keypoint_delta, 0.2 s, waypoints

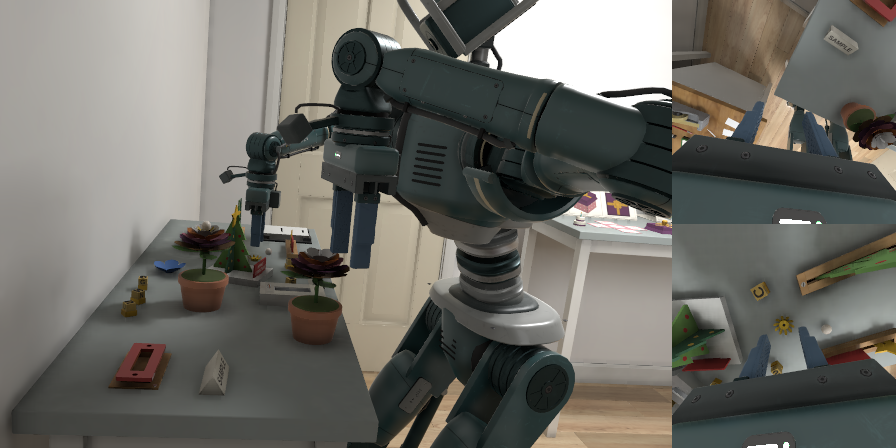R -151 315 1312, 0 100 0, 3 0 100, 41. L 31 160 653, 0 100 0, -34 0 94, 55. Base. Camera 367, 2 20 98, 100 -9 0

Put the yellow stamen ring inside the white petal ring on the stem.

R500502500500500500500500500 L500500501500500499500500499 B500500500
